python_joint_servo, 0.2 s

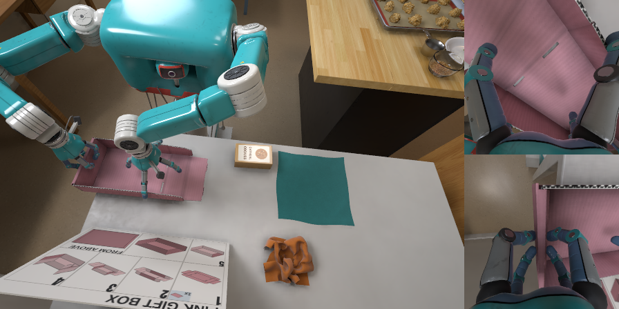R joints 74 62 -58 110 92 -85 15, 460 -209 803, 1 17 -99, 68 72 13, 23, tips 0 -19 120, 18 0 120, 0 18 120, -20 0 120. L joints 115 28 -99 88 -68 70 78, 457 9 806, 0 1 -100, 100 4 0, 126, tips 0 98 106, 82 0 116, 0 -98 107, -83 0 116. Torso joints 279. Base. Camera 726 267 1488, -47 -1 -88, -13 99 5
right.servo_j([1.298, 1.085, -1.018, 1.917, 1.612, -1.492, 0.269])
right.gripper.move(0.023)
right.move_thumb(0.000, -0.019, 0.120)
right.move_index(0.018, 0.000, 0.120)
right.move_middle(0.000, 0.018, 0.120)
right.move_ring(-0.020, 0.000, 0.120)
left.servo_j([1.999, 0.482, -1.728, 1.528, -1.185, 1.214, 1.369])
left.gripper.move(0.126)
left.move_thumb(0.000, 0.098, 0.106)
left.move_index(0.082, 0.000, 0.116)
left.move_middle(0.000, -0.098, 0.107)
left.move_ring(-0.083, 0.000, 0.116)
torso.move(0.279)
base.move(0.000, 0.000, 0.000)

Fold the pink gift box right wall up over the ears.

right.servo_j([1.262, 1.111, -0.988, 1.915, 1.643, -1.447, 0.231])
right.gripper.move(0.008)
right.move_thumb(0.000, -0.011, 0.116)
right.move_index(0.006, 0.000, 0.114)
right.move_middle(0.000, 0.004, 0.113)
right.move_ring(-0.004, 0.000, 0.113)
left.servo_j([1.998, 0.478, -1.739, 1.540, -1.203, 1.199, 1.387])
left.move_thumb(0.000, 0.095, 0.108)
left.move_middle(0.000, -0.094, 0.110)
